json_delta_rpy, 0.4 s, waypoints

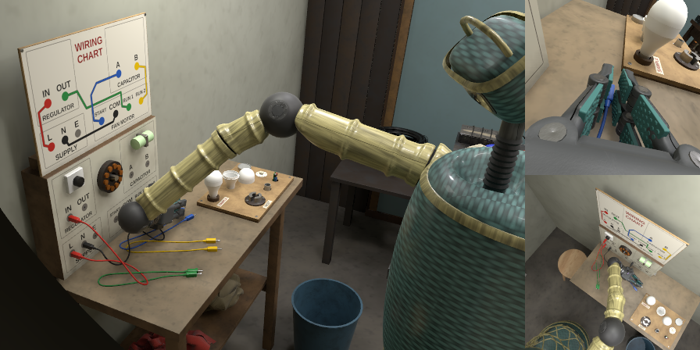R 901 -132 35, 11 -92 -37, -99 -12 1, 11. Camera 15 937 907, 43 -77 -48, -86 -51 5

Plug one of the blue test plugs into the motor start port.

{"arm": {"position": {"x": -1.9, "y": 14.3, "z": 71.2}, "rotation": {"roll": 4.6, "pitch": 1.9, "yaw": 21.7}, "grip": 0.00}}
